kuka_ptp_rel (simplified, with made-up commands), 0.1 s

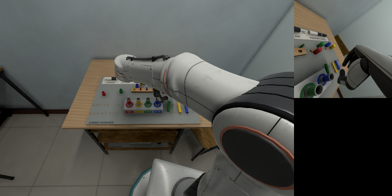R joints -49 6 113 -81 108 68, 440 168 929, -10 -37 -92, 68 -70 21, 5, tips 24 48 154, 25 86 157, 9 61 105, -14 57 94, -30 56 85. Torso joints 374. Camera 14 177 1435, 61 16 -78, 26 -97 0

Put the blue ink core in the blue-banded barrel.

PTP_REL {A1 2.09, A2 -1.75, A3 1.79, A4 2.48, A5 -3.28, A6 3.49}
GRIP(4.4)
